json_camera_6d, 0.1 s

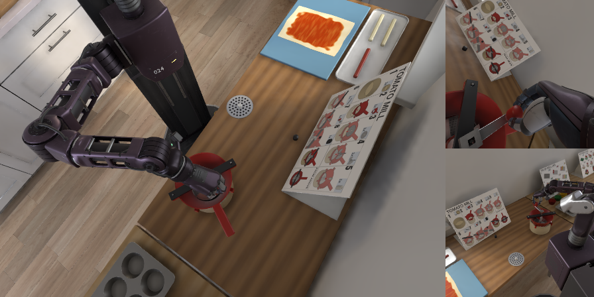R -26 105 699, 17 50 85, 95 15 -28, 17, tips 13 24 104, 20 54 105, 5 52 105, -9 35 47, -18 35 43. Base. Camera 883, -14 -37 -92
{"arm": {"position": [-0.026, 0.105, 0.699], "rotation": [0.264, -0.854, 0.449, 0.950, 0.149, -0.275], "gripper": 0.017, "thumb": [0.013, 0.024, 0.104], "index": [0.020, 0.054, 0.105], "middle": [0.005, 0.052, 0.105], "ring": [-0.009, 0.035, 0.047], "little": [-0.018, 0.035, 0.043]}, "base": [0.000, 0.000, 0.000]}

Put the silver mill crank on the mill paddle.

{"arm": {"position": [-0.024, 0.107, 0.704], "rotation": [0.262, -0.862, 0.434, 0.949, 0.150, -0.276], "gripper": 0.003, "thumb": [0.015, 0.045, 0.097], "index": [0.018, 0.043, 0.102], "middle": [0.004, 0.042, 0.100], "ring": [-0.009, 0.035, 0.047], "little": [-0.018, 0.035, 0.043]}, "base": [0.000, 0.000, 0.000]}
